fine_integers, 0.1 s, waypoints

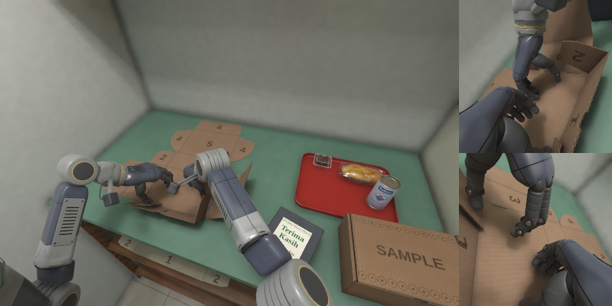R 513 176 836, 0 0 -100, 37 93 0, 54, tips 15 12 124, 21 83 125, 4 78 125, -12 82 122, -27 84 109. L 426 251 873, 9 -4 -100, -92 37 -10, 54, tips 16 -13 124, 21 -81 125, 4 -82 126, -12 -82 122, -28 -84 109. Base. Camera 216 -168 1411, 60 41 -69, 51 -86 -6
51273,17600,83591,5973,30820,63,5359,1542,1216,12395,2136,8339,12518,378,7811,12453,-1242,8245,12173,-2747,8430,10902,42568,25057,87294,-17232,25585,-1226,5361,1561,-1293,12439,2079,-8142,12540,392,-8165,12560,-1242,-8199,12160,-2756,-8444,10904,0,0,0

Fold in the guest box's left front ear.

51186,17411,82229,5974,30829,-102,3895,1543,1722,12420,2135,7839,12518,378,8041,12489,-1247,8260,12170,-2746,8412,10890,42740,25160,87094,-17412,25493,-1262,5383,1560,-1190,12439,2077,-8159,12541,407,-8116,12567,-1239,-8201,12163,-2747,-8390,10904,-34,3,4
